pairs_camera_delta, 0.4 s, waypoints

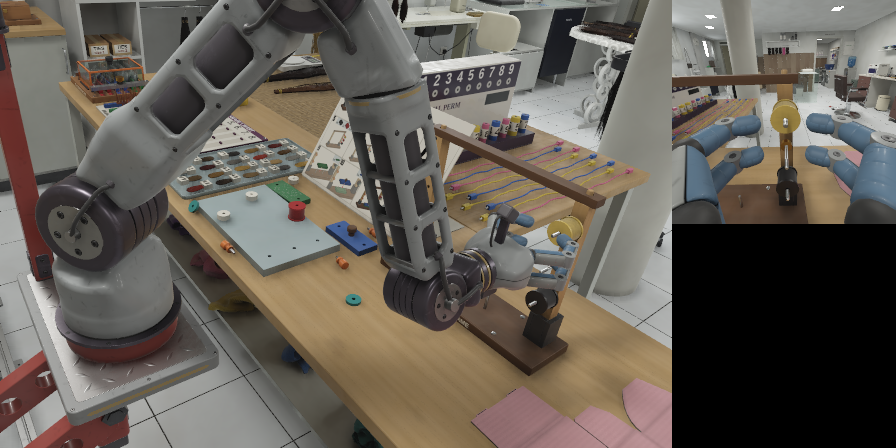R 308 23 798, 80 -24 55, 60 45 -67, 42, tips 18 -29 131, 18 29 131, -18 29 130, -18 -29 131. Base. Camera 648, 8 -86 -51

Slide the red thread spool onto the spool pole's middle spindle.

position x=-91 y=-17 z=+129 rotation rx=-13.9 ry=-10.7 rz=+21.3 grip=+1 thumb thumb_x=+0 thumb_y=-1 thumb_z=+0 index index_x=+0 index_y=+0 index_z=+0 middle middle_x=+0 middle_y=+0 middle_z=+0 ring ring_x=+0 ring_y=+0 ring_z=+0 | base forward=+0 left=+0 turn_left=+0.0
